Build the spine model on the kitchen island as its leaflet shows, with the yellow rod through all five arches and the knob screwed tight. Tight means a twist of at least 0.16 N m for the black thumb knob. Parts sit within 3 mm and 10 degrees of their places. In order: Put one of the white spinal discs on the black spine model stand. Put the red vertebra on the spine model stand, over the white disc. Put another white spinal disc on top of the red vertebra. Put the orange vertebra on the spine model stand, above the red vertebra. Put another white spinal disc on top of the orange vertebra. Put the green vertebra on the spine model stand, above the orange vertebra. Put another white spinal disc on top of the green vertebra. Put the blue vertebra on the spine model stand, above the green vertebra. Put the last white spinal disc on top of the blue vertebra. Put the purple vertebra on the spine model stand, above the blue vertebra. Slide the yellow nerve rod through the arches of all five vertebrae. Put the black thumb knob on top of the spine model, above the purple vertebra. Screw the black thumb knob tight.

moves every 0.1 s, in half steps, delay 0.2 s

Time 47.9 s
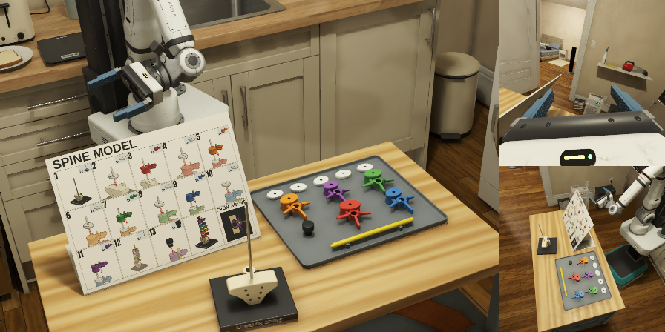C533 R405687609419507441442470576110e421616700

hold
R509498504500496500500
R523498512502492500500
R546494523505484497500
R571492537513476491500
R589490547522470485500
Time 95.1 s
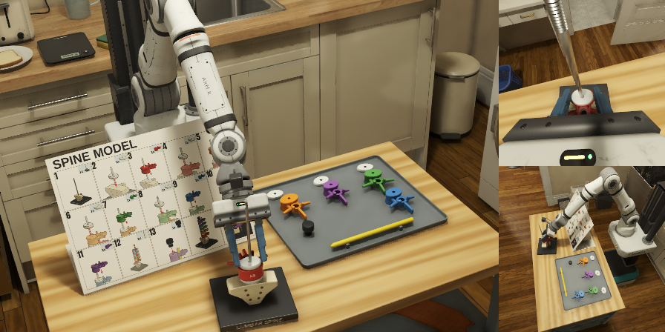C533 R487735519515572432402500478043e449635626

hold
R500498500
hold
hold
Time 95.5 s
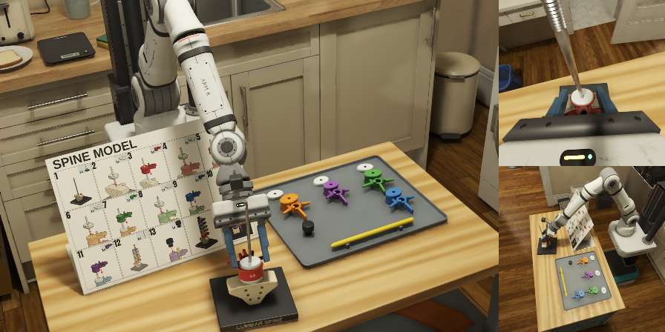C533 R487735519515572433402501478054e449635626

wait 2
R497486513
R493470528
R489450547
R488440562500502500540
R494440581502508498540
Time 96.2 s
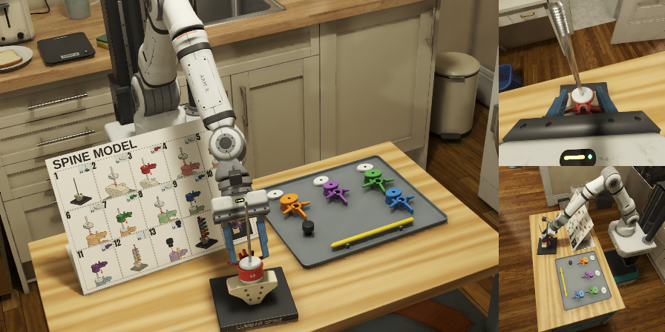C533 R487732521516572433402501478054e448633628

R505450595505516493540
R522472606512532489540
R537492613518546488540
R551510618518554490500
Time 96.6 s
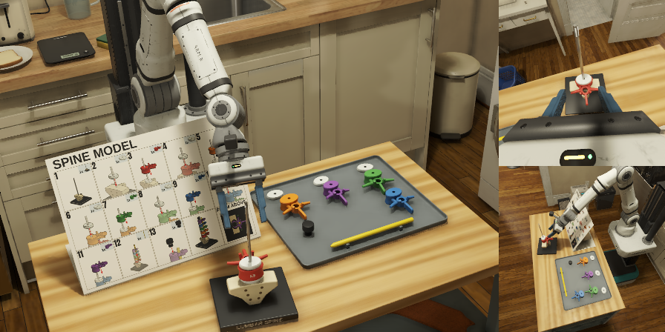C533 R486721536514572432401503483067e444624644

R555522617517556492500
R556532615515556495500
R556538613514556497500
R557544611509556502500
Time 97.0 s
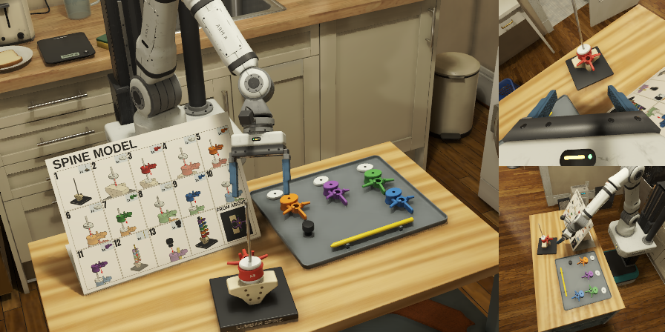C533 R495721559497579439402511518103e447622654

R557550607504558507500
R553558599498558513500
R548564592495556517500
R536568576494550520500
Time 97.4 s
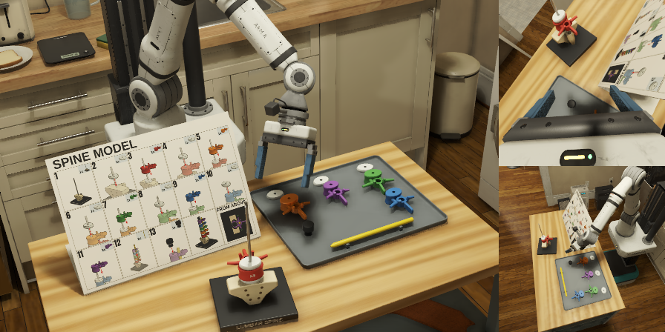C533 R506729581475582449417509554107e460626655

R527570560492542520500
R514560536495528515500
R504546518498516511500
R497530505501506506500
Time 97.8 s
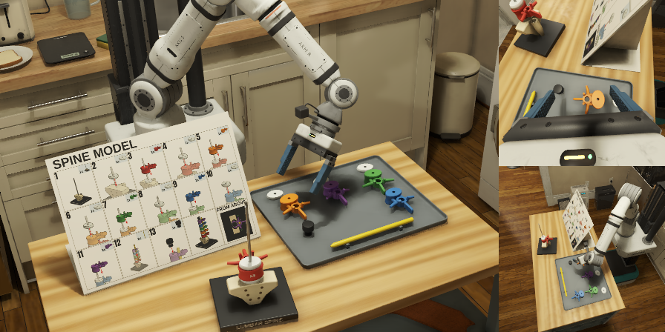C533 R514743597449576459440503580107e481637652

R496520501501502504500
hold
R500502500
hold
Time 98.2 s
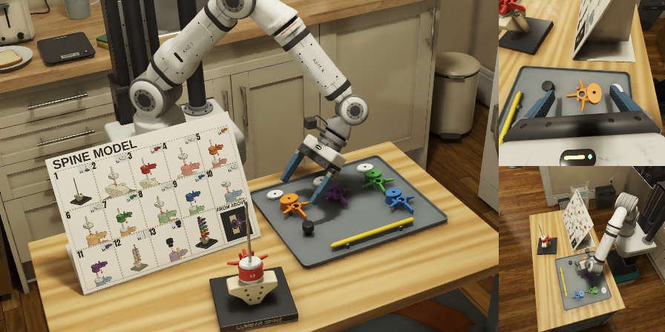C533 R515750599442572462446500584107e488643650

hold
hold
R493510497500500500491
R489522494500502500500
R486534493
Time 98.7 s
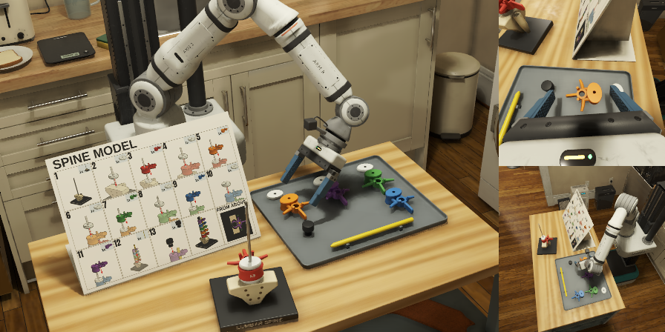C533 R515750599442572462446500584107e488644650

R488536492
R493534495
R497530496
R500524498
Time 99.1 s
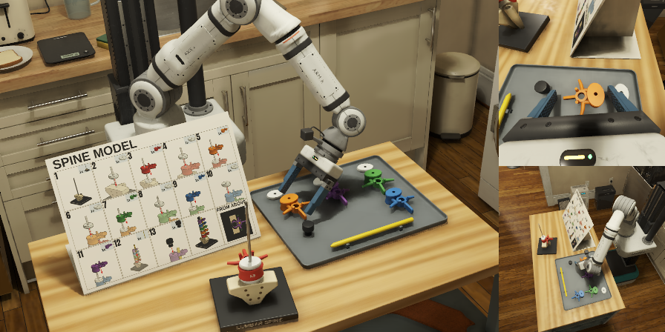C533 R512757598442572463446500584098e490646648

R500516500
hold
hold
hold
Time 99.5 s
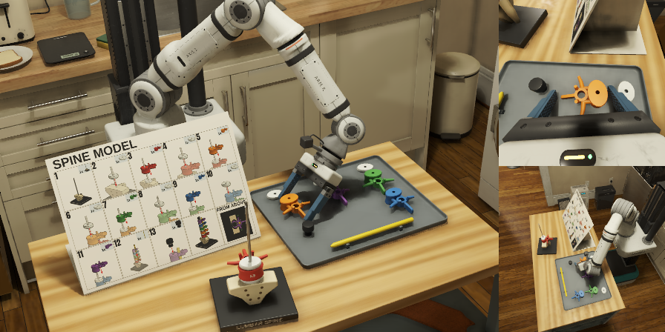C533 R512761597442572463446500584098e492649647

R498500500500500500460
R498500500500500500460
R500500500500500500460
R500498500500500500460
R500500500500500500460
R500500500500500500490
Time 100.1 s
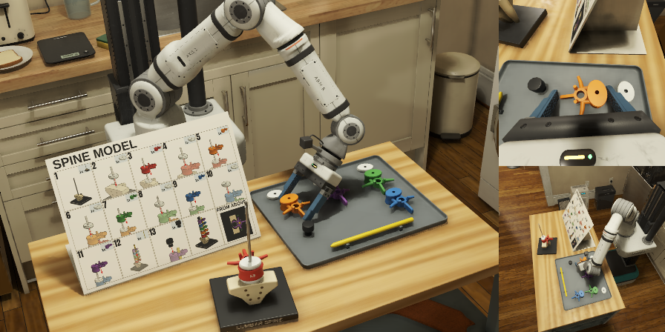C533 R512761597442572463446500584087e492649647

R500500500500500500490
R500500500500500500490
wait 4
R500480500
R500460500
R500438500500500498500
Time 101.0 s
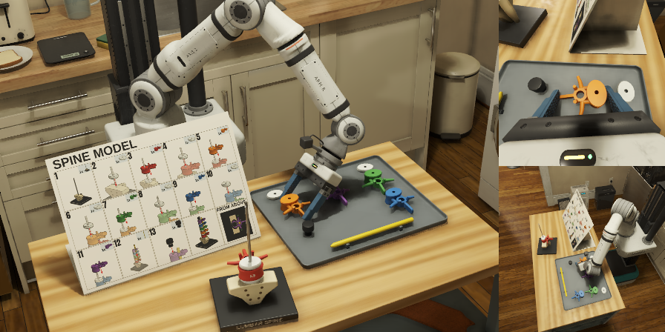C533 R512761597442572463446500584086e492649647

R497424496497502496500
R494408489494504491500
R487396478492506483500
R474392464490510480500
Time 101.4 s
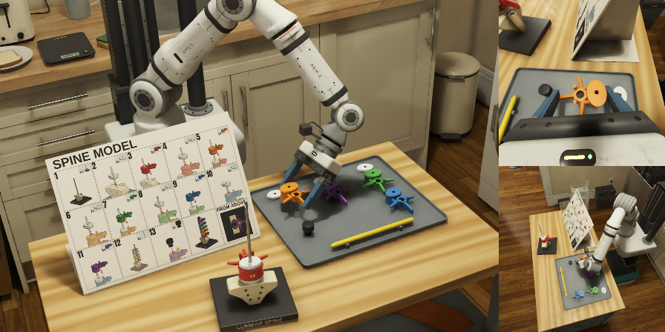C533 R512751597442573462447501584086e486643649

R463394450487516478500
R455402438487520478500
R451410430485516478500
R453422428484498481500
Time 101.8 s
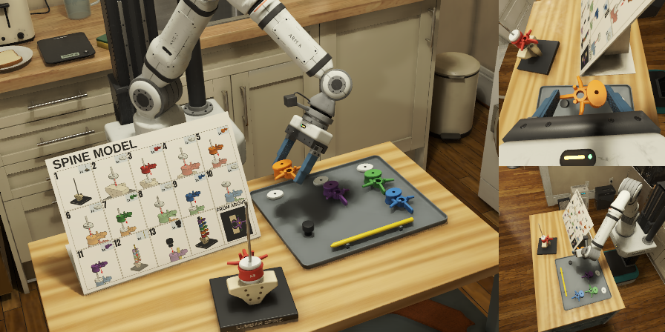C533 R507730591450577461454514587086e471631653

R459436431480476482500
R470450441479458486500
R478462451477448488500
R485470458480446492500
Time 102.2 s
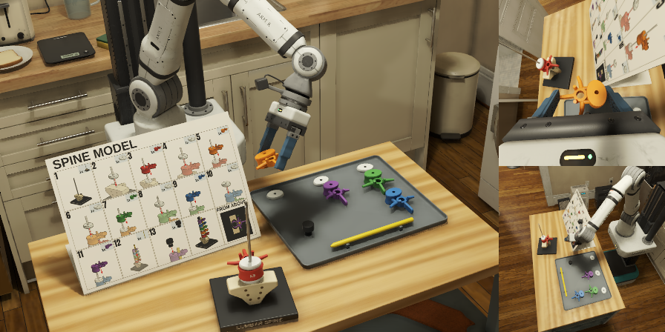C533 R498713576461579453457530585086e455624655

R486470460480444494500
R486470460481444498500
R486470460481444498500
R485470458482444500500
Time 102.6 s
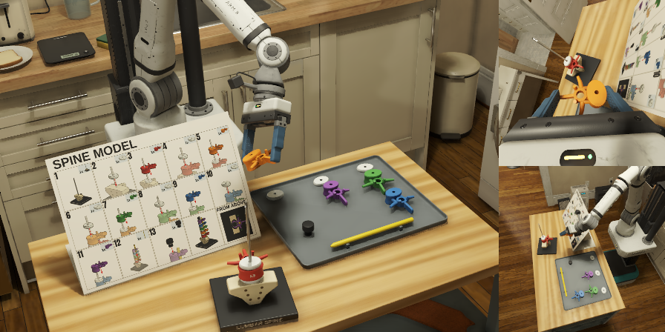C533 R493706567487572432432543559086e442619663

R483470459482444502500
R481470459483446506500
R482472461483448508500
R485476466485456507500
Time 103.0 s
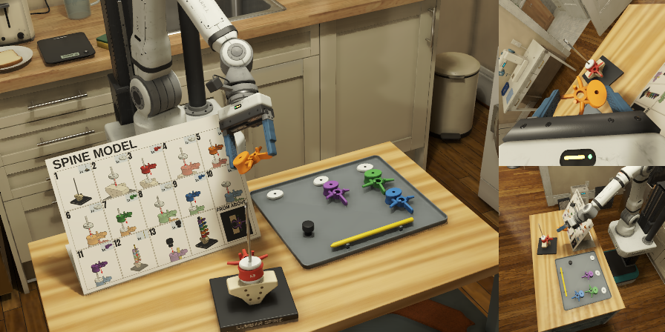C533 R490700559515563424416548523086e433617668

R487484476491468506500
R490486482491474504500
R490486480491474504500
R488482472487466505500
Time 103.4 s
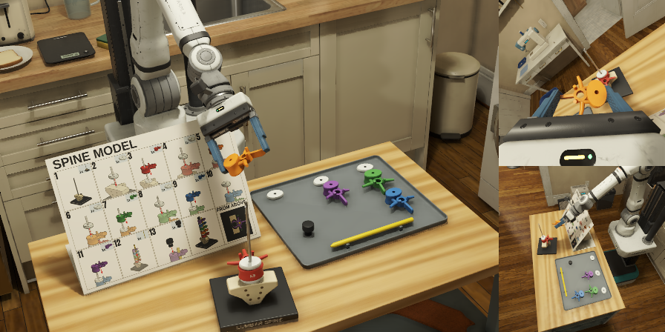C533 R487696552536557426411545492086e430617669

R485478464483456508500
R482476461482450510500
R480478461482448510500
R480480463482446512500
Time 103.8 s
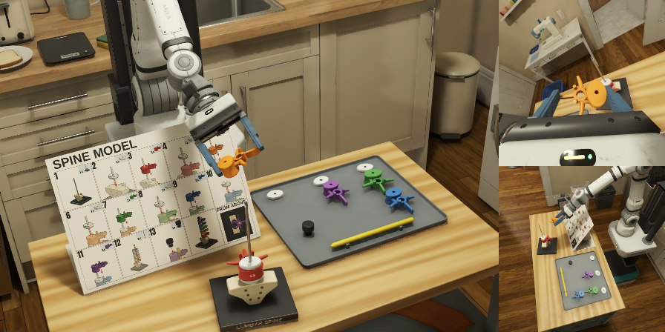C533 R484693547550553432414539467086e429617665

R483482465484446511500
R483484467484446513500
R483486469486446513500
R481488469487446515500
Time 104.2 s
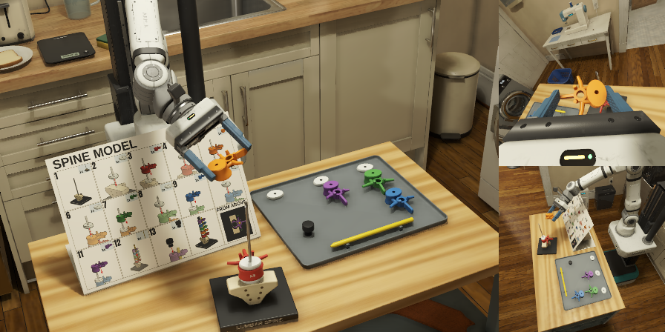C533 R480689540569551448430526433086e429619654

R483490469487446515500
R483494469487446515500
R484496471487446517500
R485498468487446517500
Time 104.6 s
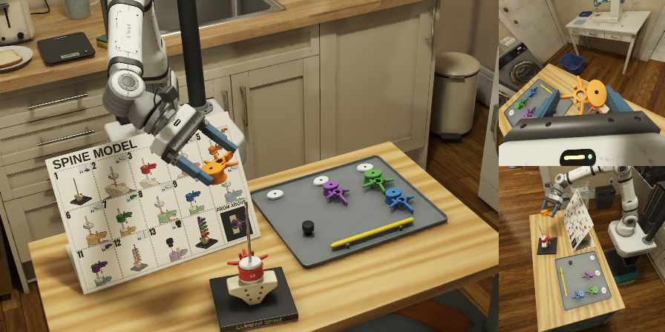C533 R476686534578556472458513410086e427624639

R487502466488448519500
R497516464489450518500
R508526468491454518500
R518530478497464513500
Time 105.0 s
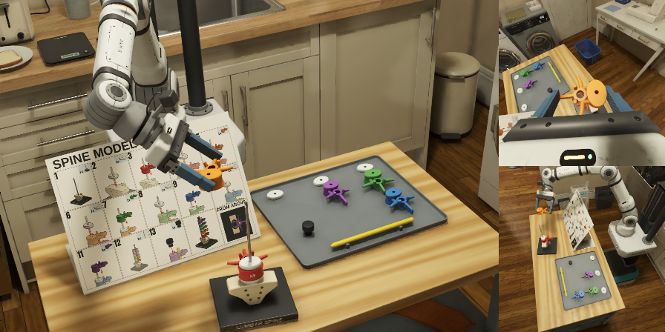C533 R473686527577564496494501400086e427634622

R523526491500476508500
R519520502501488504500
R513512505500494500500
R507506505
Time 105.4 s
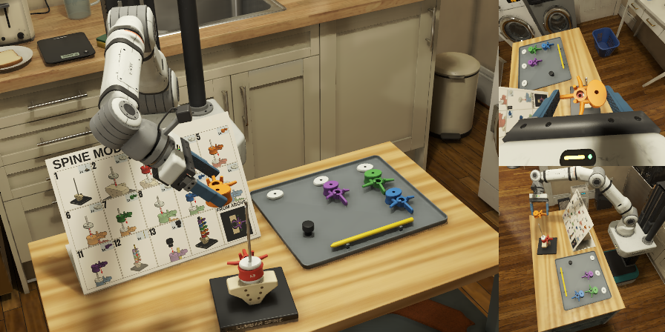C533 R475692522568572514520499402086e430646608

hold
hold
R500498500
hold
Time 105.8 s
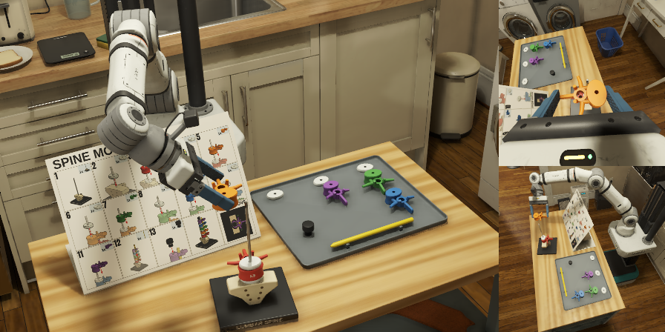C533 R477694523568572515523500403086e431646607

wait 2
R512500508
R526502517
R540502525
R542502526500500502500
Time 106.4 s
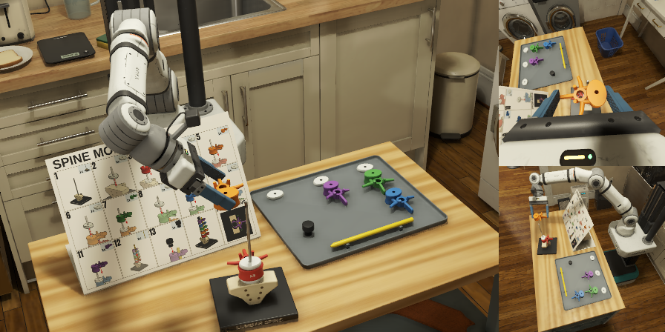C533 R478694524568572515523500403086e431646607

R533506520
R518510511
R505512503
R500512500
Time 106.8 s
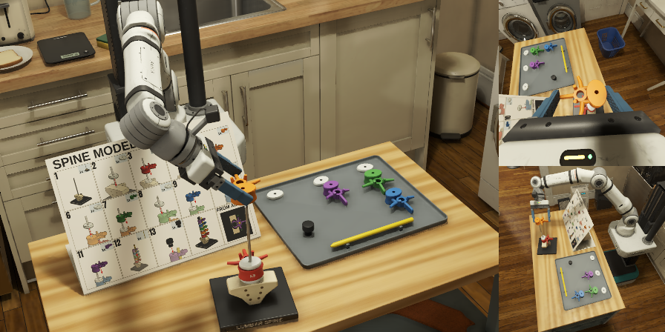C533 R486695528567572516523500403086e435643611

hold
hold
hold
hold
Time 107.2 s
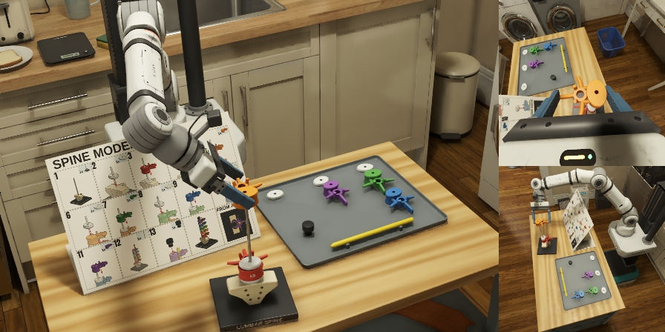C533 R486697528567572516523500403086e435643611

hold
R500514500
R500528502
R500546502
R500556500
R500576500
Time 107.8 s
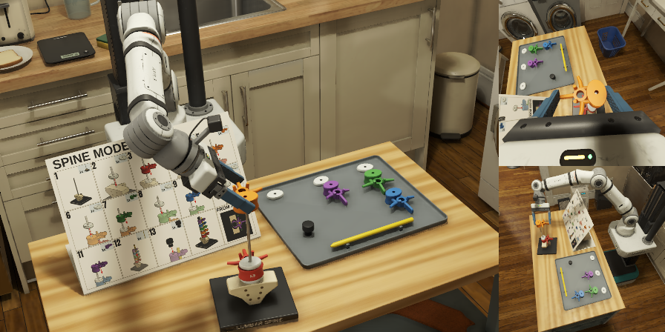C533 R486701528568572516523500403086e435643610

R500592500
R500598500
R498592500
R498574500
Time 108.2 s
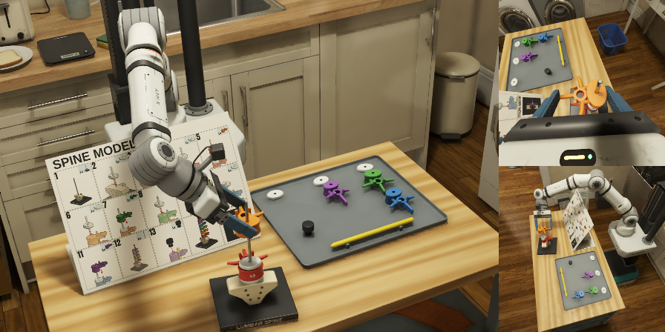C533 R486717528568572516523500403086e435646608

R498552500
R500532500
R500520500
hold
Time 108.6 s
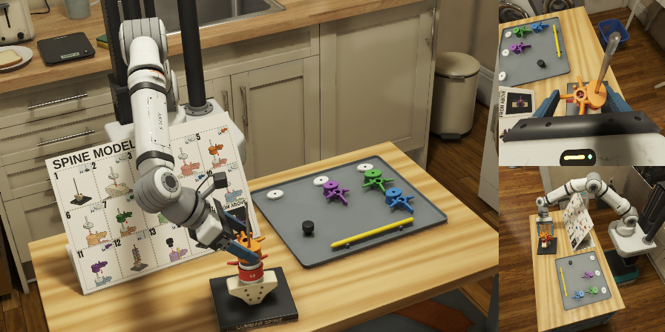C533 R486731528568572516523500403086e436650604

hold
hold
R500500502500500500514
R500500502500500500510
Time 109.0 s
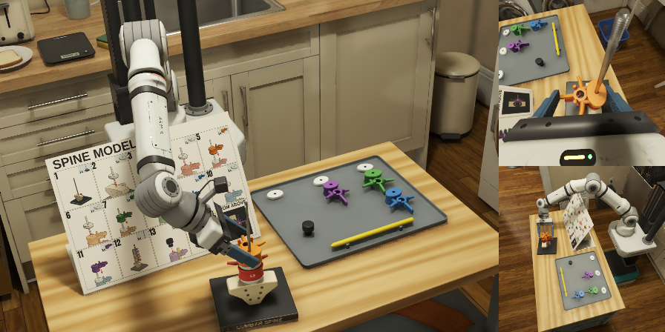C533 R486732528568572516523500403086e436651603

hold
hold
hold
hold
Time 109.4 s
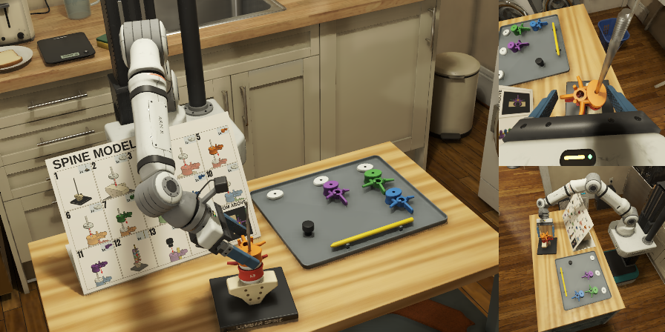C533 R486733528568572516523500403096e436651603

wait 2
R485486497
R470470492
R452448487
R448434484498502498468
R460412474489508498500
